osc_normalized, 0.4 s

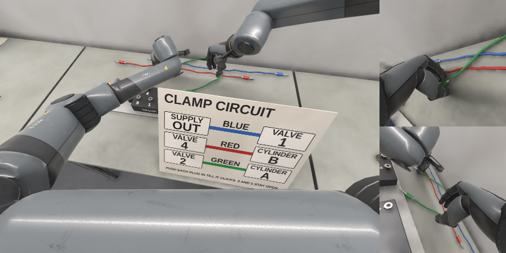R 589 -98 134, 4 -1 -100, 91 42 3, 29, tips 17 24 124, 26 70 124, 6 69 124, -13 40 67. L 713 129 17, 2 5 -100, -89 -46 -4, 25, tips 17 -26 124, 25 -67 124, 6 -67 125, -13 -40 67. Base. Head 0 62. Camera 114 0 559, 47 0 -88, 0 -100 0

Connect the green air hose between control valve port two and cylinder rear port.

[0.003, -0.001, 0.001, 0.000, 0.000, 0.000, 0.40, 0.000, 0.000, 0.000, 0.000, 0.000, 0.000, 0.000, 0.000, 0.000, 0.000, 0.000, 0.000, 0.000, 0.000, 0.000, 0.000, 0.000, 0.000, 1.00, 0.005, -0.093, -0.023, -0.008, 0.050, -0.005, 0.000, 0.043, -0.014, 0.002, -0.002, -0.025, 0.000, 0.000, 0.000, 0.000, 0.000]
